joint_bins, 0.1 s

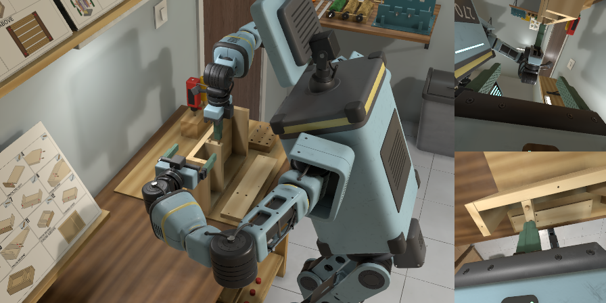R joints 134 15 -98 106 -71 83 -91, 404 -7 250, 1 0 -100, -1 -100 0, 0. L joints 119 83 -103 119 1 55 82, 383 215 332, -2 -100 -1, 100 -2 0, 105. Torso joints 437. Base. Camera -194 1407 1281, 30 -76 -58, -93 -37 0

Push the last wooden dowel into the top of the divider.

126 128 127 129 126 127 128 1 128 128 128 128 128 128 128 243 128 128 128 128
